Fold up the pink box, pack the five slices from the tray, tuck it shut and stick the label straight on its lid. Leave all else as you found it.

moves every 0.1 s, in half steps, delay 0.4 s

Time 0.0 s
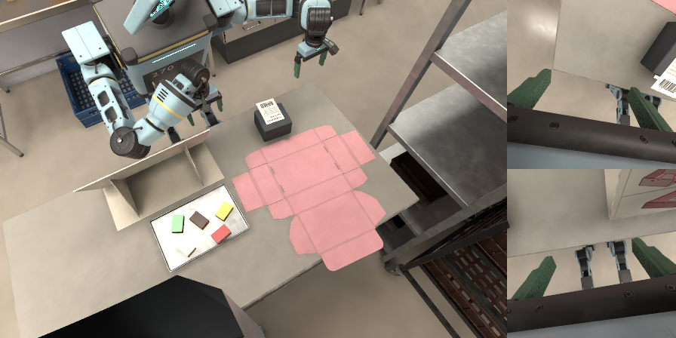C562 R450725428500600501416500446110e394701384 L548713473500600501415500447110e544690543

hold
R500494500 L500494500
R500478500e500482503 L500478500e500480500
R500460500499500499500e498464504 L500460500499500499500e499464501
R500448500e498454507 L500446500e499456499
R500452500e498456507 L500450500e497458497
R500458500e495458507 L500458500e497460500
R500464500e494462508 L500464500e496462501
R500470500e490466510 L500470500e494462503
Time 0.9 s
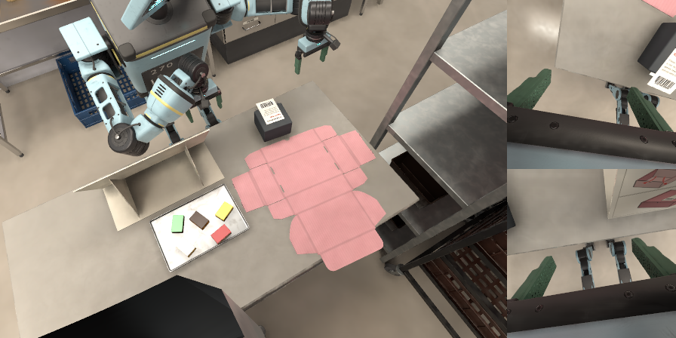C562 R450717428501600500416500446110e394694384 L548705473500600500415500447110e544684542

R500486500501500501500e488478508 L500486500501500501500e494470505
L500502500
R500504500
hold
hold
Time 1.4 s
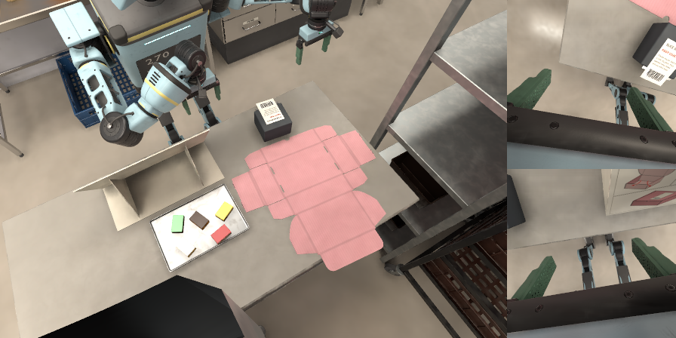C562 R450708428500600500416500446110e392685387 L548696473500600500415500447110e543674543

hold
Re496482493
Re489452483
Re485430478
R499498501e485422481
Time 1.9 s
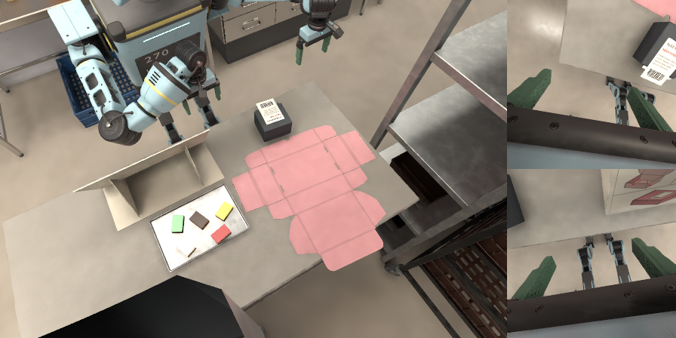C562 R450708428500600501416500446110e392685387 L548697473500600501415500447110e543674543

Re485422487
Re488422492
R500500500e489420497
R500500503e494422503
Re491420505
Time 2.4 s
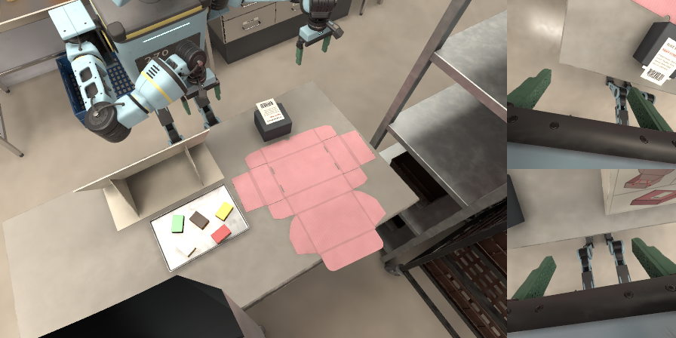C562 R450708428500600500416500446110e389668382 L548697473500600501415500447110e543674543

Re494422511
R500498500501498501500e495422515
Re499424523
R501500501e500424527
Re502434528
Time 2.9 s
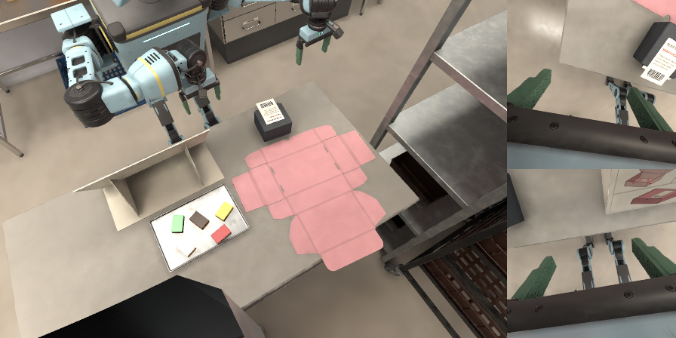C562 R450708428500600500416500446110e387647383 L548697473500600501415500447110e543674543

Re499448523
hold
hold
hold
B502501502
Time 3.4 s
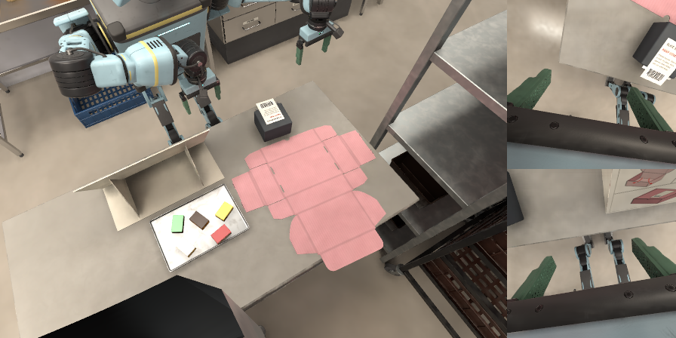C562 R450708428499600500416500446110e387629390 L548697473500600501415500447110e543674543

B509505511
R500500500 B521512524
B533519537
B543525548
B549530557
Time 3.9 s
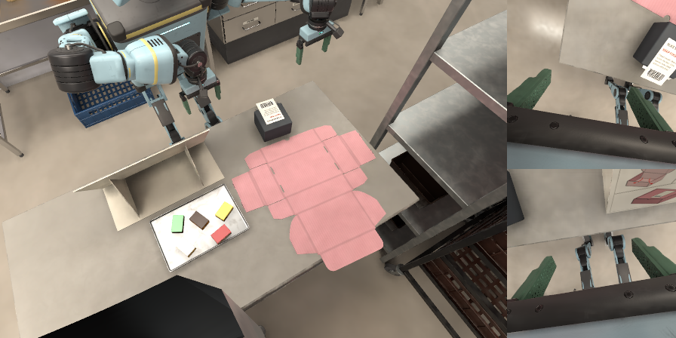C562 R453708428500600500417500444110e390628389 L550696475500600500417500445110e544674544

B552532561
B552532561
B550530558
B544526551
B535521542
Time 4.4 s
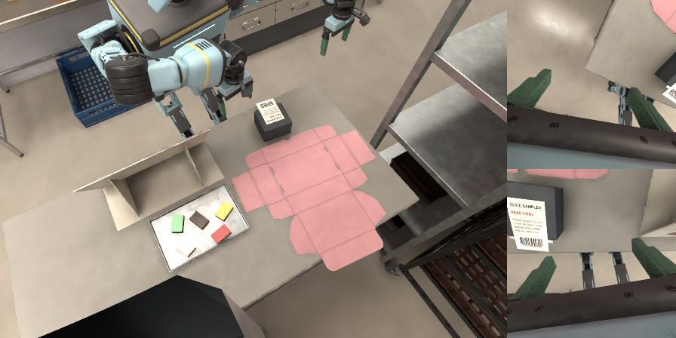C562 R494708428499600500430500429110e435628378 L580697493500600501429500430110e559674559

B525515529
B513507515
hold
hold
hold
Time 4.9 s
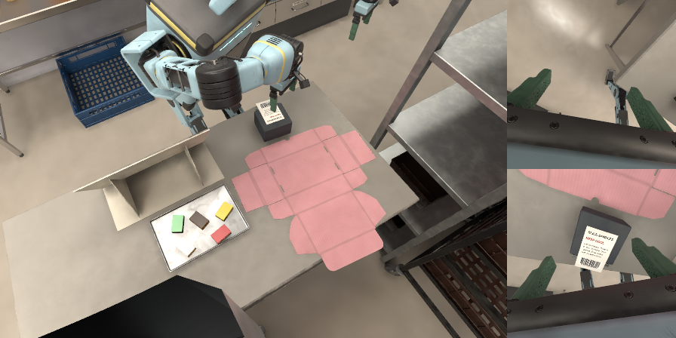C562 R527709434499600500442499419110e480628376 L601698512499600500441500419110e570674575

hold
hold
hold
hold
hold
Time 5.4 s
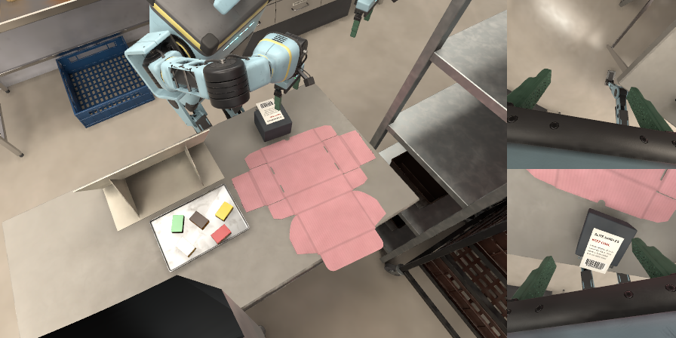C562 R526708434499600500442500419110e481628376 L600697512500600500441500419110e570674575

hold
R496502496501502501482 L499504493500502500483
R473510473504510504500 L489516453500510500500e517498474
R447518448510518507475 L480530407500516500473e532496446
R433524434514522509500 L473536383500520500500e538488432
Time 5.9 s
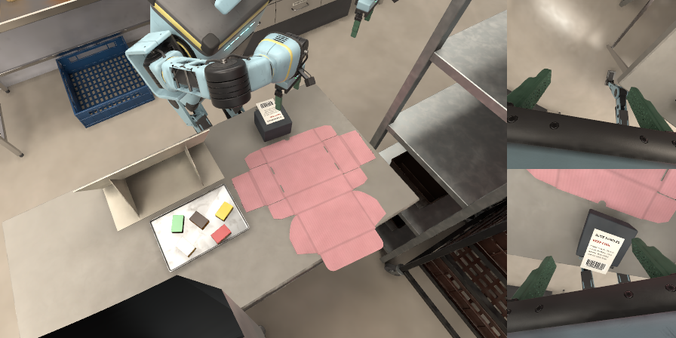C562 R526708434499600500442500419107e481628376 L601697512499600500441500419109e570674575

R433524434514522509479 L472538381500522500481e537490422
R433524437512522510500 L473538386499522499500e533498415
R433522439511524512479 L475538387499522499481e529502411
R435522438512524510500 L473540386500522500500e524508405
R435522435512522510479 L473538386500522500480
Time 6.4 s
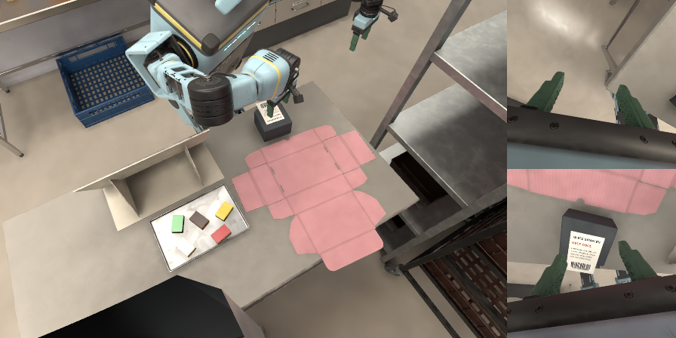C562 R511713419493599511429503430057e467633362 L595706486500600501428500430060e578672561

R435522435512522510500 L473538386497522500500
R436524439512522510481 L472540387497522500481
R440526444512524510500e407532482 L472540387499522499500
R447534448510522510493 L475546390500522500489
R459556459507514507500e445548491 L479566410500518500500e483522417
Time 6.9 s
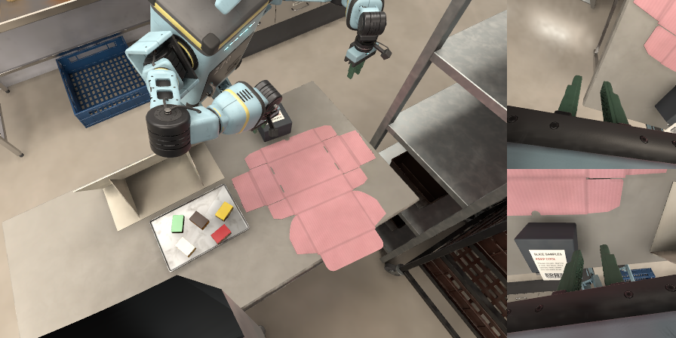C562 R494720402488596524415502448015e442642349 L588716456500600500416500446018e583675534

R471580469504508504500e469560490 L486590434499512499500e481532444
R485598484e497558494 L496612466e483548472
R497598494e514558495 L502614490e485552492
R501562501e511542498 L503574503
R501520501
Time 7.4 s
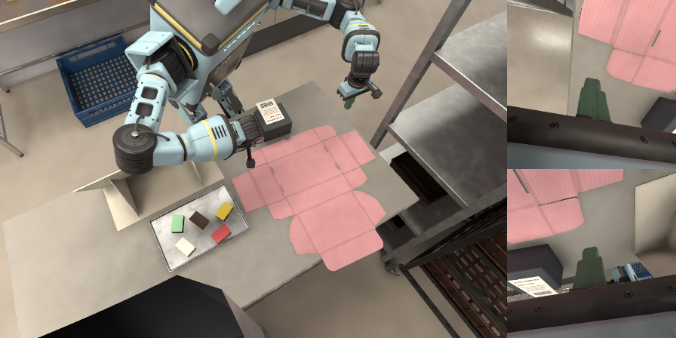C562 R482735391486593533408500460000e423654345 L582734432500600501408500460000e580682510

hold
L499502501
hold
hold
R502518496 L494514497
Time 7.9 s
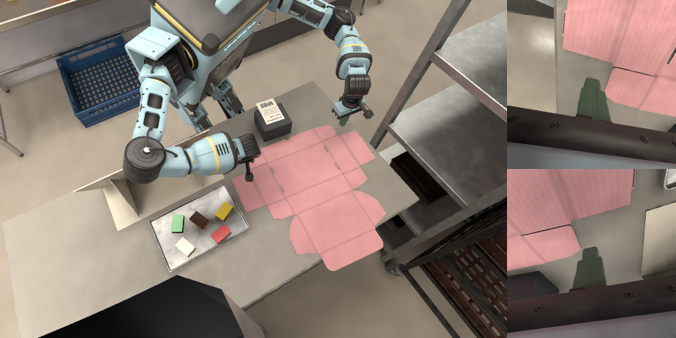C562 R482746391486593533408500460000e425662344 L582747432500600500408500460000e578689509

R503534492 L489528494
R502534493 L492530497
R501524499 L499522499
R500516500 L500514500
R500512500 L500510500
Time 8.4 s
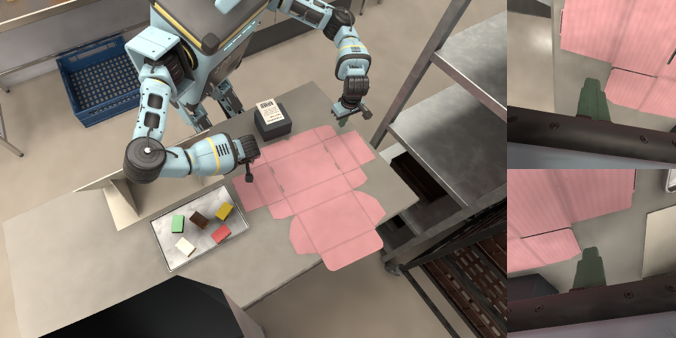C562 R482750390485593533408500460000e426664344 L580750431500600500408500460000e577690509

R500508500 L500510500
R500510500 L500510500
R500512500
hold
hold
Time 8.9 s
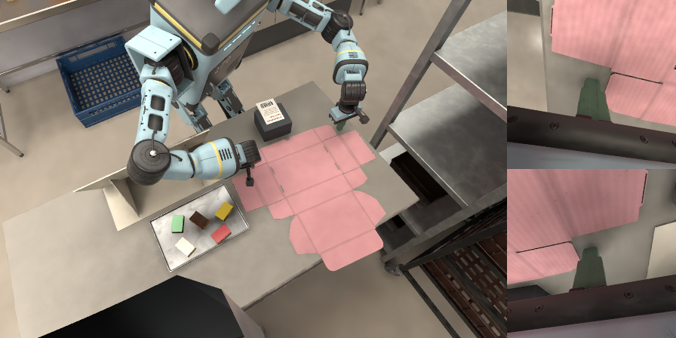C562 R482753390486593533408500460000e427665344 L580754431500600500408500460000e576692508

R510506505 L492504494
R518502508 L483502491
R522502509 L479502489
R515500508 L486500494
R507500505 L490500495
R507500502 L493500501
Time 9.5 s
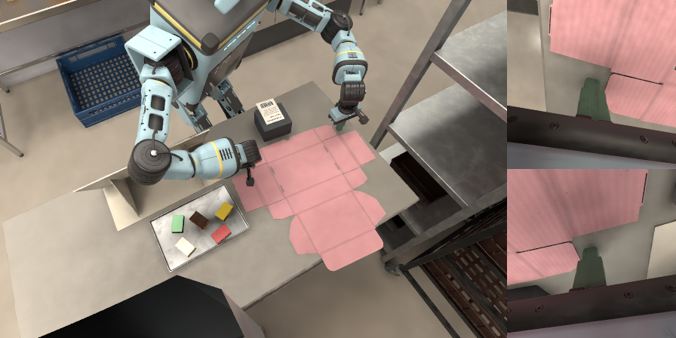C562 R484753390485593532408499460000e429665344 L579754430500600500408500460000e576693508

R517498489501490499500 L491500514499492501500
R531498477501480499500e531494501 L489498529500482503500
R538498470500476497500e535494503 L486498538500478503500
R541498470500476497500e537496504 L484500539500478503500
R542500472502478496500e538498506 L483500538497476503500
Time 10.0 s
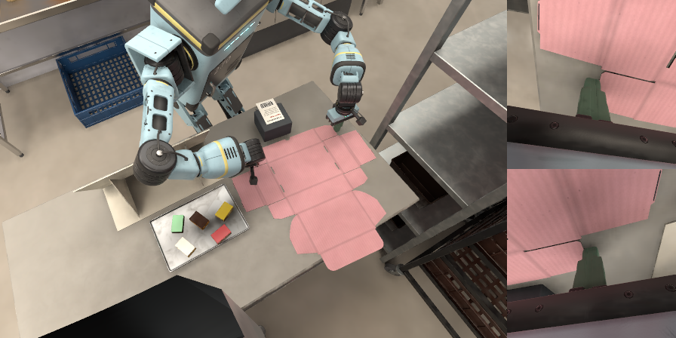C562 R487753389483593532410499456000e432666345 L577754432501600500410501456000e576693508

R538500476502480496500 L483500535497478503500
R527494486500488497500 L486496521500486503500
R514490495500494497500 L493492504
R507486502 L493486495
R507480505 L492480494
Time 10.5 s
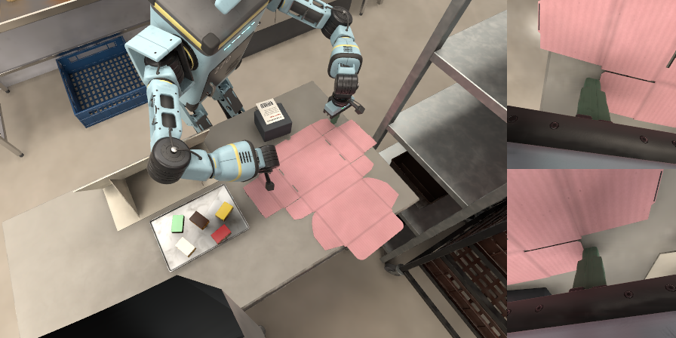C562 R494753382477593529420499440000e442665346 L575754442501600500420501440000e578694519

R508476506 L490476493
R510474507 L489474491
R512472510 L488472490
R511472509 L488474490497500503500
R499484499 L500486500
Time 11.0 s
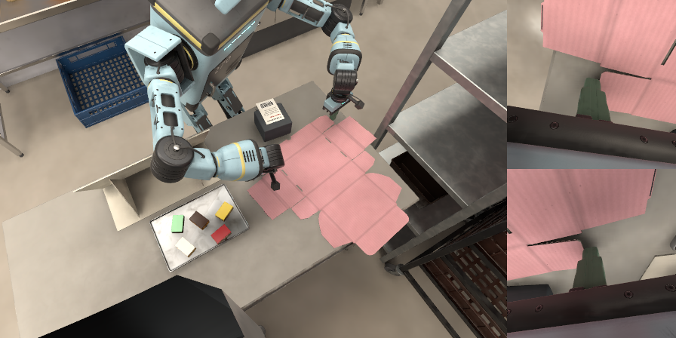C562 R496749381477593528422499438000e442663346 L574750443501600501422502438000e578693520

R485502487 L514502512
R481526485 L519526515e502502517
R486542491 L512542510
R499538499 L504538502
R507524505 L496524496
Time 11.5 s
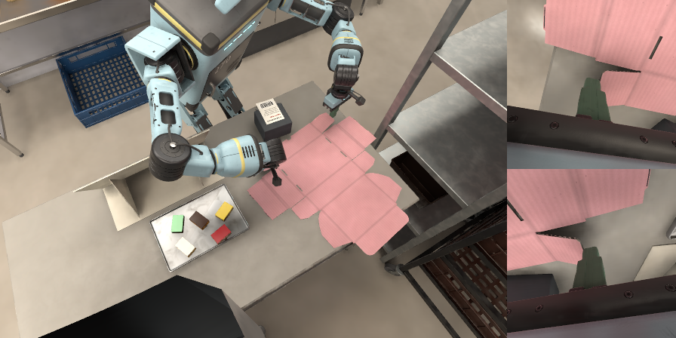C562 R495745381477593528422500438000e440662345 L575746444500600500422500438000e579692520

R508510506e513498502 L490510493
R508500506 L490500493
R508488506 L493488495
R507478505 L493478495
R511468509 L489470491
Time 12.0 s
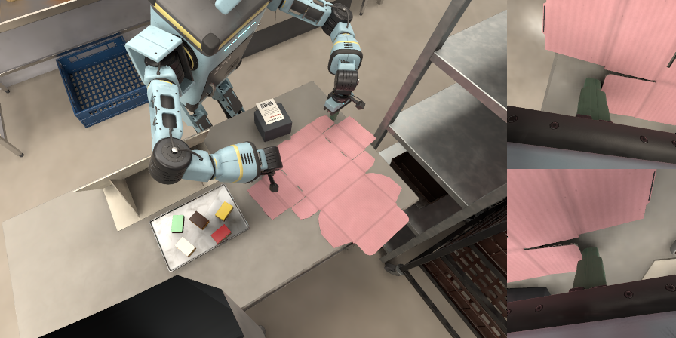C562 R495753381477593528422500438000e442665346 L575753444500600500422500438000e578694521

R515462513 L482462487
R523460519 L474460481
R532462525 L466464472
R547470536505500493500 L452470460495500507500
R560482548510500488500e535496508 L438482451490500512500
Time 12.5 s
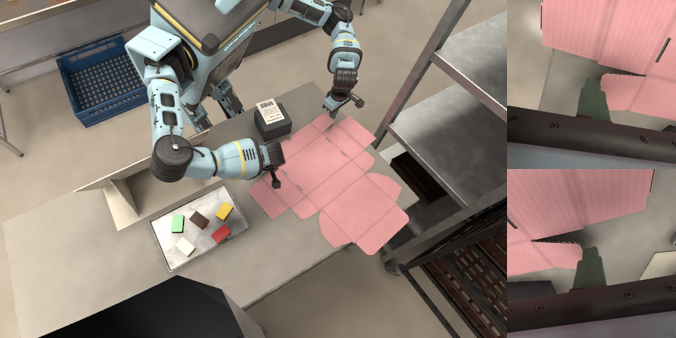C562 R498745383477593528422499438000e443662346 L572746442501600500422501438000e579692519

R564498552515500484500e536508510 L436500448487500518500
R565506549516500479500e529518508 L438508451484500521500
R556526546516500479500 L444528454484500521500
R549544539516500479500 L449544460484500518500
R536552527511502485500 L466552472490500512500e485532495
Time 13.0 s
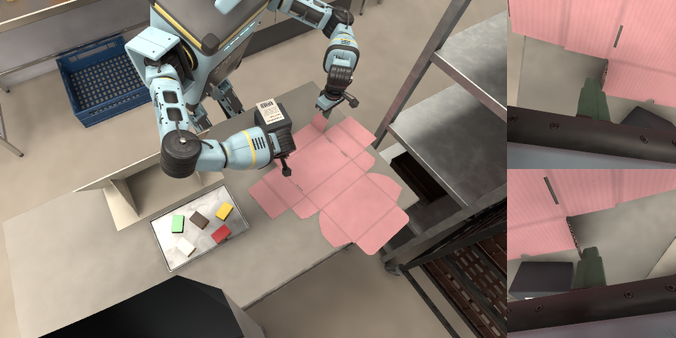C562 R511740394485593535422511438000e451660348 L559741431491599493422489438000e577692511

R521550516 L479550484e487522495
R510532507 L490532493499500501500
hold
hold
R481470485497500506500 L521474516504502496500
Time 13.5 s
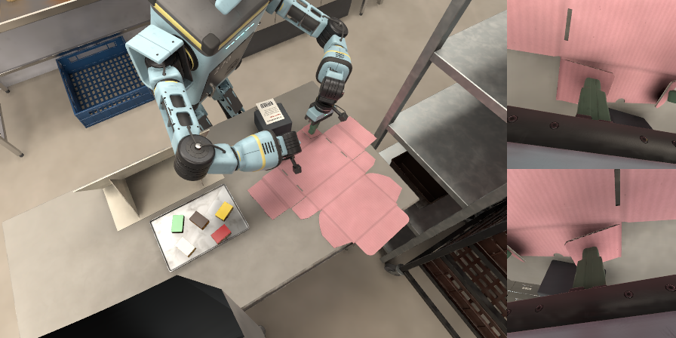C562 R521751401497590543424526440000e456670350 L549751423480597485424475440000e573701508

R457438466492500512500 L547442533507502490500
R437440444487500518500e455446484 L575438548512500483500
R429466429481500520500e455456487 L587464553515500478500
R460488409478502512500e465472492 L597486519508500479500
R501500395479502501500e483486497 L601498477498498480500
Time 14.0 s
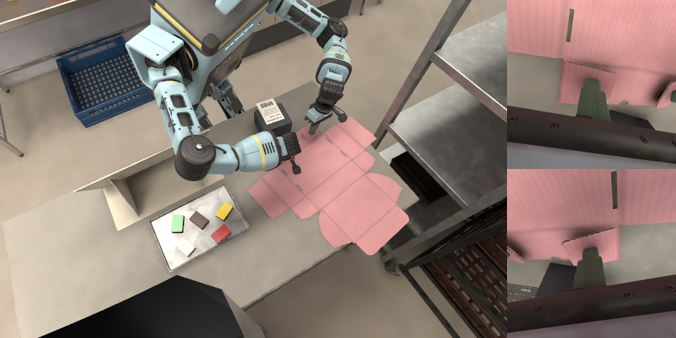C562 R515743396492592539423519439000e453666349 L556744427485598488422481440000e575697510

R530506391480500494500e500494500 L597504449491498481500
R538510394479500492500e514498503 L593506436487500482500
R544508397481500491500e518498505 L592506431485500484500
R545510396479500489500 L590506430485500484500
R547512394479502489500 L589508428487500482500
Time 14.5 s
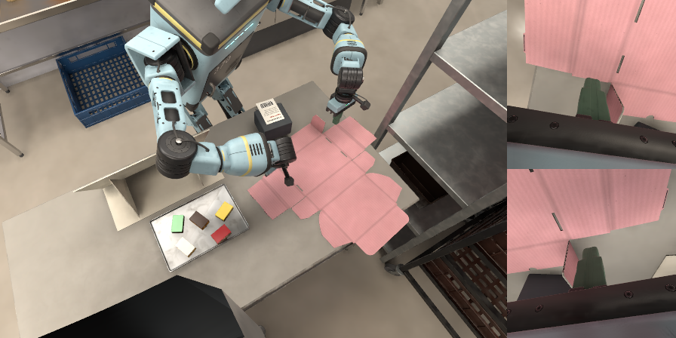C562 R511741374488596524421505439000e446660347 L579742427501599490421495439000e578690510

R545514398481502491500 L588508430485498481500
R536532415483500491500 L575526439486498485500
R527550437488500492500 L558542454489500488500
R515546467 L532540473
R506528489496500498500e513510505 L512526489
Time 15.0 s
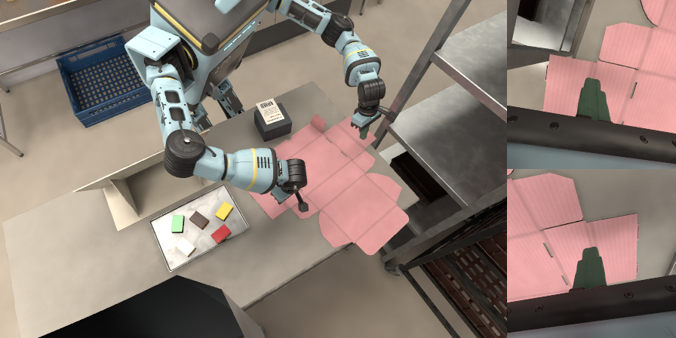C562 R524744343497600505421501439000e452662348 L605744407517596477421499439000e573688495

R503514500e506498503 L500516497
R501510501 L499514501
R500510500 L500512500
R500510500 L501508499
R500506500
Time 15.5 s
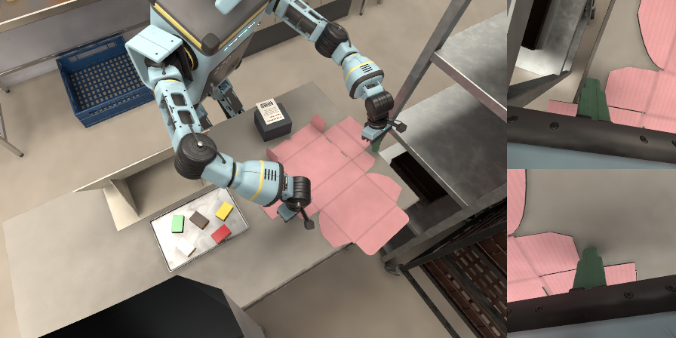C562 R527753337500600500421500438000e457666350 L611752402521594473421500439000e567689486

hold
hold
R508504503 L489502494
R515500508 L482500489500498500500
R519500509 L483500488
R512500508 L489500491
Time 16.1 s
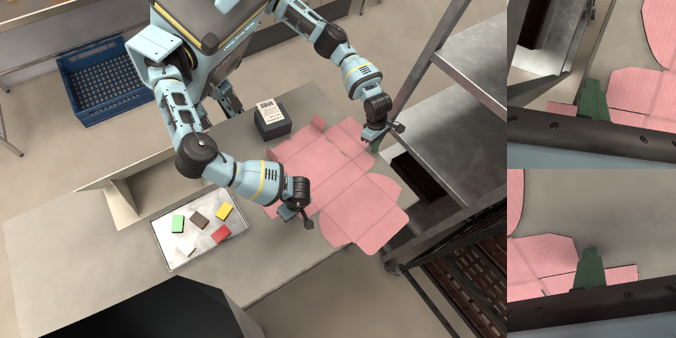C562 R527754337500600500421500438000e457667350 L611753402521594473421500439000e567690486

R507500505 L493500495
R504498504 L494498497
R503494503 L496494496
R503490503 L496490496
R504484504 L495484494e506488503
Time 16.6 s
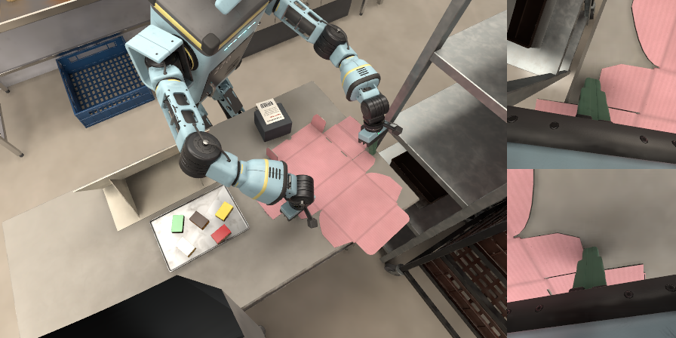C562 R529754338499600500421499439000e460667351 L608753401522594474422501438000e567691486

R505480506 L495480494
R508476506 L492476494
R510474507501498499500 L490474493
R512472510 L488472490
R511474509 L489472491
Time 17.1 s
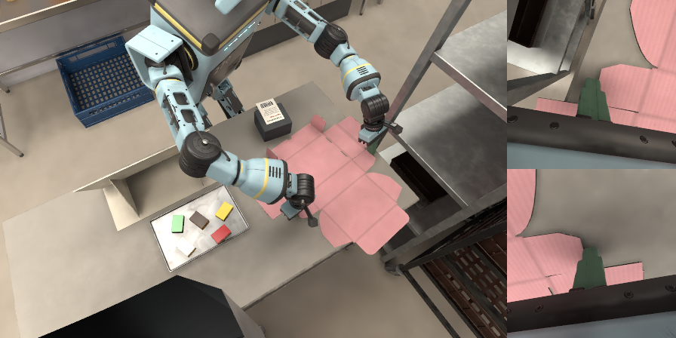C562 R529751339499600499421499439000e459666351 L608750401522594474422501438000e568689486

R497486500 L503486500
R483502488 L517504512
R481526485e487506495 L521526516
R488542490 L512542510
R499540499 L501540501
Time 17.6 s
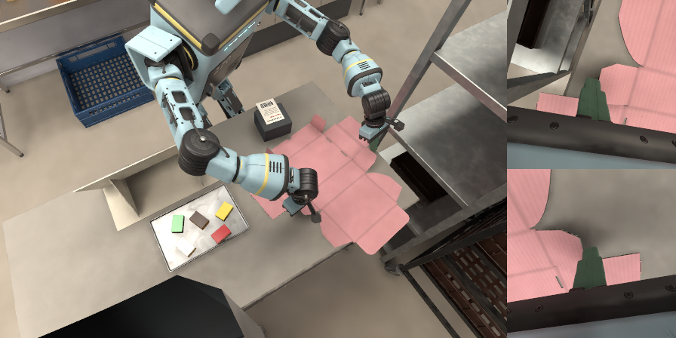C562 R531745340499600500422499438000e459663351 L607744400521594474421501438000e569686487

R506524503 L495524494
R510508507 L493508493
R507500507 L492500494
R507488505 L493488495
R507480505 L493480495
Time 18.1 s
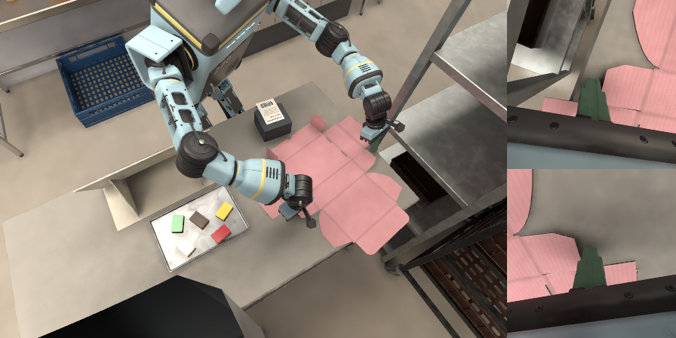C562 R528752338500600500422500438000e458667350 L609752401521594473422500438000e568690487

R511470509 L489468491
R515464513 L485464487
R525460521 L477460481
R533462527 L467462473e498480489
R547468539505500493500 L451470461495502507500e494484484
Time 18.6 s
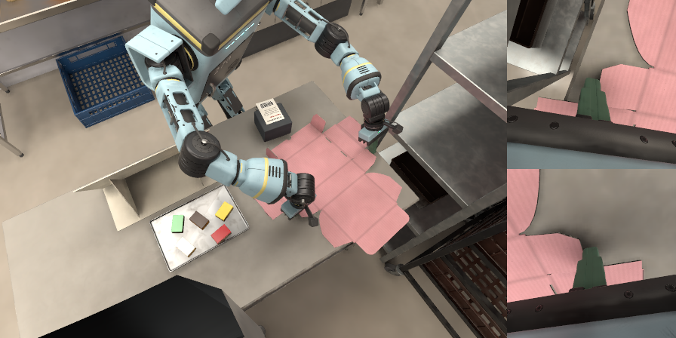C562 R530749339499600500421499438000e459665351 L607748400522594474422501438000e568689486

R562480549510500488500e529494514 L438482451490502512500e487496480
R567500552515500484500e531508515 L434502446487500518500e482510478
R566508548516500479500 L438510448484500521500e480514481
R556530546516500479500 L442530455484500521500
R551542540514500479500 L451542461485500519500
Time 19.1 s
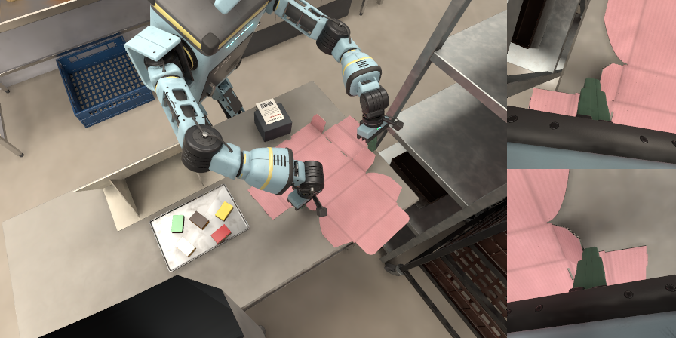C562 R540740347503600503421504438000e464662353 L597739393518594470421496439000e567685483

R536552527509500486500 L464554473490500512500
R523550516505500493500 L478552482
R510532507 L490532493499500501500
R503512503
hold
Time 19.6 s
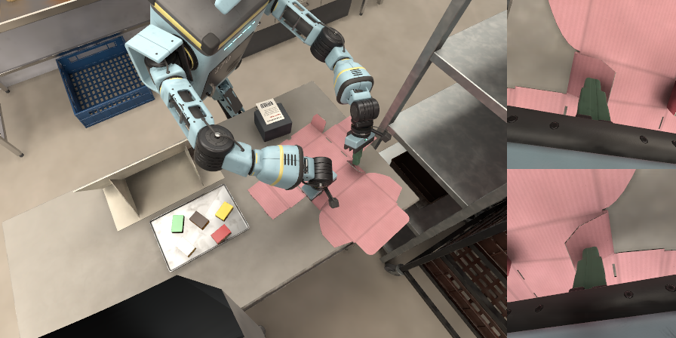C562 R554748358520597515424525440000e470670356 L584748381503591459424475440000e561691478

hold
R481472485497500506500 L519472515504500496500
R456442467492500512500 L541442533510500490500
R434438449488500517500e461442476 L566438554512500483500
R420464449485498519515 L570464566516500482515
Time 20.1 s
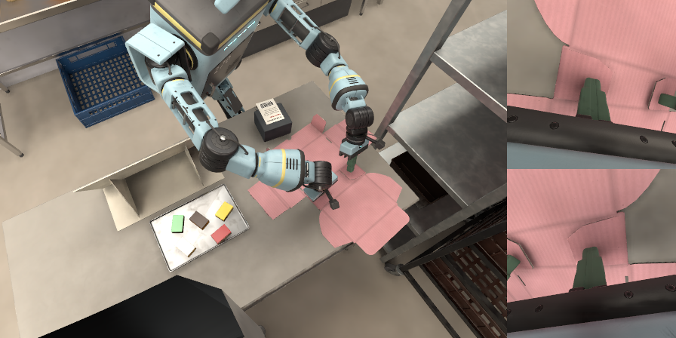C562 R555751359521597515424526440000e471673358 L583751381502591458424474440000e559692477

R422486460488498517500 L557486567518502487500
R430496480493498510530 L533496562516502496533e527486532
R439502499497498506500 L513504561517502503500e524492532
R446502512497498503526 L500504559515504508526
R446506518 L493510558515504511500
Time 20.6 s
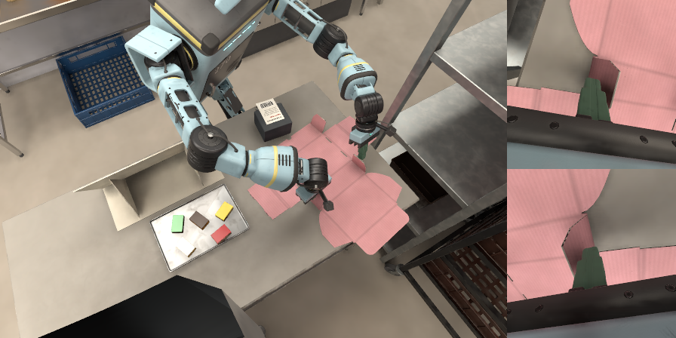C562 R540741349509599506422511438012e461662352 L596740393513594467422489438009e568687485

R447504516499498501526e457488488 L496506558515504511526
R446508518500496503500 L493508558517504509500
R447506519500496503525 L492508559517504509525
R447508519 L492512559515504511500
R448510518499498501516 L495512556515502511516
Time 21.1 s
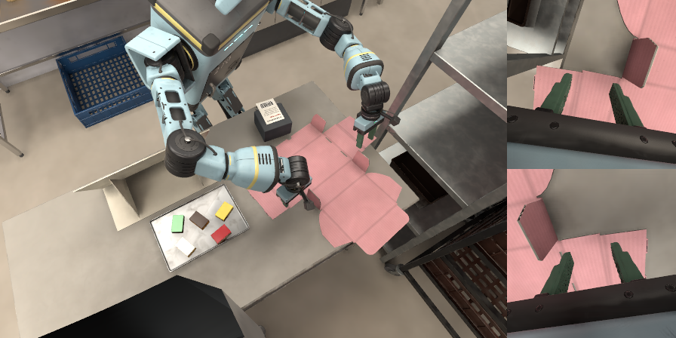C562 R523742350505600503423506436069e448659347 L598742410507598482420495440069e573686494

R457528515 L494528546512502508500
R468544510e490512498 L496546534510502505500
R483542505 L498544518506502503500
R496526501 L501526504
R500516500 L500514500
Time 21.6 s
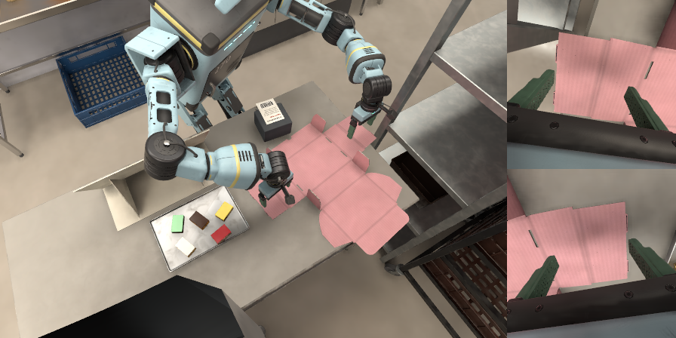C562 R510744354503600502425504434105e437660345 L596744424499600494419496442105e576688502

R500512500 L500512500
R500510500 L500510500
R500508500 L500508500
hold
R500502500
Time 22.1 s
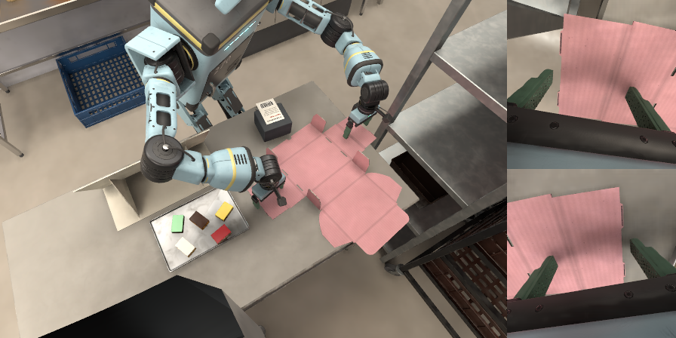C562 R507752355503600502425504434105e437662345 L596753427497600498418496443105e575691502

hold
hold
R505502506 L497502494
R511500512 L495504491
R514500512 L493504490
R510500507499500499500 L493504493499500499500
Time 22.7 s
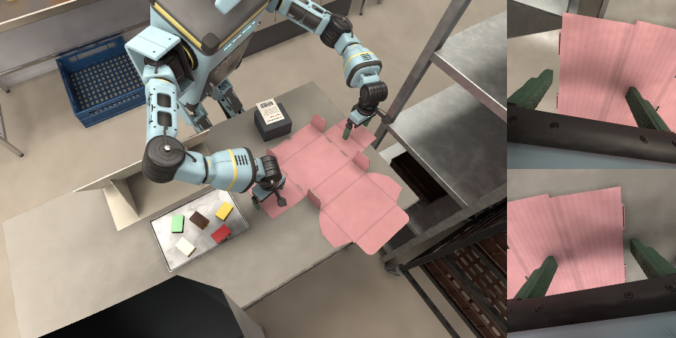C562 R507753356503600502425504434105e437662345 L596754427497600497418496443105e575692502

R508500506488500490500 L495504494488500490500
R506498503477502481500 L499502499477498481500
R504496504471502475500 L497502500470498476500e517512569
R504496504471502475500 L497502500470498476500
R506494500474508475500 L500498497473492479500
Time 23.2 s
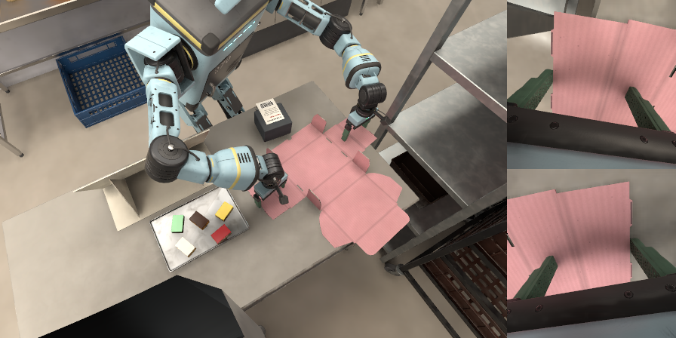C562 R509753357505600498424502435106e439662345 L595754426500600494418496443105e575692503

R509488498480514475500 L500494494475486485500
R508480500489512483500e492498500 L499484493483488491500
R508472503e501488501 L496476493493492498500
R511466506500502497500e500482500 L490468490
R515466511e507486502 L486466488
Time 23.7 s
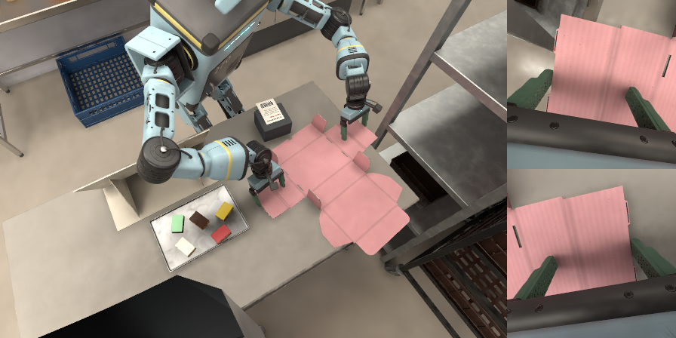C562 R510751357526593472420504440106e433664345 L595752425521593468422496438106e577696519

R518466513e510484502 L481464485
R521470516 L478470482
R521474516 L478476482
R519480515 L479482484
R512490510 L485490489
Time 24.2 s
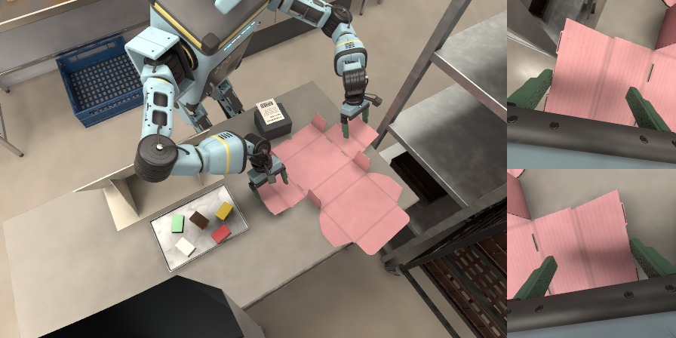C562 R512744358526592470419504442106e434660345 L594745424523592468424496436106e578693519

hold
hold
hold
R492518491512498508500 L508520506510502510500
R479536484523498516500 L519538515520502519500
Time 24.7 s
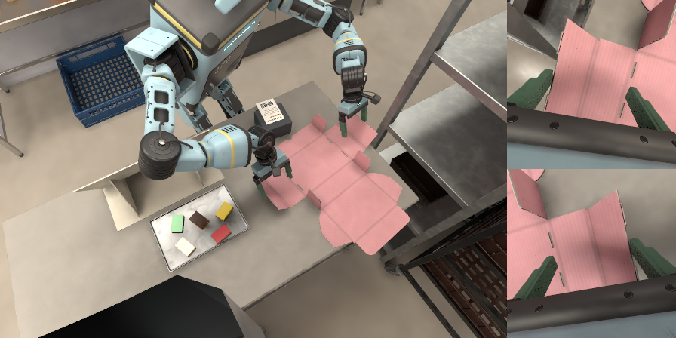C562 R515740360526592471419504441106e436658345 L591740421522592468423496436106e578692516

R474542481529496520500 L523542519526504522500
R477536484530492521500 L522536518527508524500
R483536488530492524500 L515536513530506524500
R493536495529496522500 L507536507529504522500
R503526503518498513500e527508502 L497526497518502513500
R508510506506500503485 L492510494504500504485
